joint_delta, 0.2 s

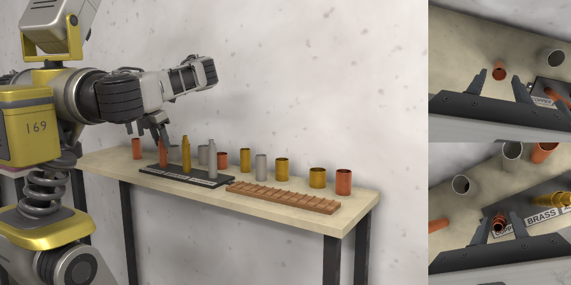R joints 97 -1 -100 85 -100 83 -81, 450 73 95, 30 -5 -95, -20 -98 0, 44. L joints 91 52 -91 92 -93 85 -141, 504 271 107, 11 0 -99, -2 -100 0, 54. Torso joints 415. Base. Camera -481 -879 393, 77 60 -22, 61 -79 -4

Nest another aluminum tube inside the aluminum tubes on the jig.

R508501508501508508497500
